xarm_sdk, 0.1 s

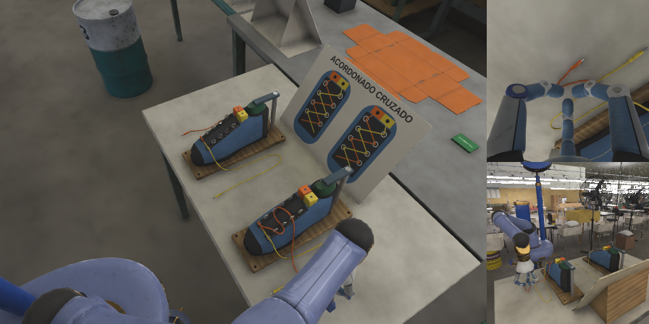R 587 -159 35, 0 -1 -100, -19 98 -1, 15, tips 0 -16 133, 13 8 132, -14 8 132. Base. Camera 279 -277 856, 31 53 -79, 86 -50 0
arm.set_servo_cartesian([586.6, -159.0, 35.4, -179.6, 0.0, -169.2])
arm.set_gripper_position(91)
arm.move_thumb(0.0, -15.6, 132.6)
arm.move_index(13.3, 7.7, 132.5)
arm.move_middle(-13.7, 7.9, 132.4)
base.move(0.0, 0.0, 0.0)

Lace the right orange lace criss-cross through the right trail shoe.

arm.set_servo_cartesian([577.4, -157.1, 42.2, -179.6, 0.0, -180.7])
arm.set_gripper_position(93)
arm.move_thumb(0.0, -15.5, 132.6)
arm.move_index(13.6, 7.4, 132.8)
arm.move_middle(-13.5, 8.1, 132.3)
